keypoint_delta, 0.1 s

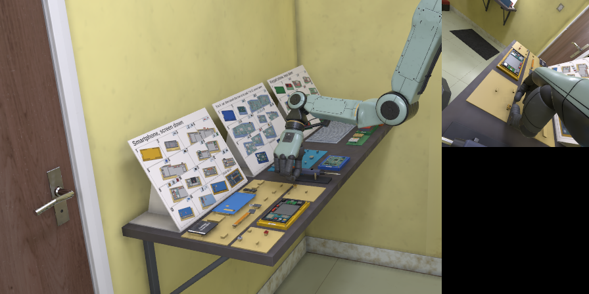R 189 617 1602, 1 100 -1, -54 0 -84, 0, tips 22 42 128, 24 70 131, 8 53 90, -13 48 80. Base. Camera 649, -2 29 96, 100 9 0

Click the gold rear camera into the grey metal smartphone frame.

R500505500498500496502500504t500500500i500499501m500500500r500500500 B500500500
